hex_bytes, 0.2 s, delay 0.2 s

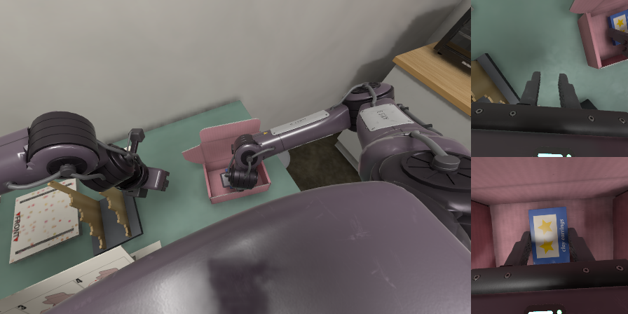R -2 663 290, -11 91 39, 96 0 27, 53. L -214 499 201, 4 97 26, 99 0 -16, 26. Base. Head -26 60. Camera 1514, 0 87 49, 100 0 0

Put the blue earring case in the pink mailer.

8008008008008008006BF800800800800800800C26800800800800800
